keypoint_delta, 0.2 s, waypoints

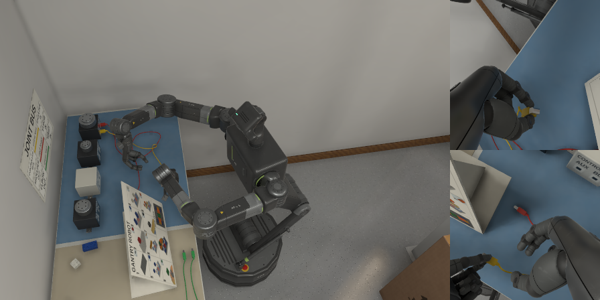R -345 1465 1026, 75 65 -12, -66 71 -25, 32, tips 15 23 124, 24 70 125, 6 70 125, -10 41 66, -21 39 60. L -250 1558 981, -57 76 31, -81 -48 -33, 0, tips 13 -35 124, 21 -57 126, 7 -44 64, -10 -41 57, -22 -41 52. Base. Camera 1652, 3 79 61, 100 -3 0

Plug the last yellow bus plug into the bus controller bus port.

R503501500503497500497504498t500500500m500500500r500500500l500500499 L494497508479479494468480490t508481493i499519491m500499499r499499499l500500500 B500500500
